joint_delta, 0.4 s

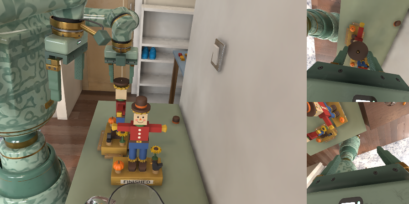R joints 125 57 -94 121 -107 126 -159, 361 -243 394, -9 0 -100, 0 -100 0, 110. L joints 97 16 -83 102 141 -133 54, 419 48 295, -2 13 -99, 99 17 0, 58. Torso joints 339. Base. Camera 604 -717 635, -7 88 -48, 99 12 8

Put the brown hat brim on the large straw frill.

L487500498503483505497494 B500500500
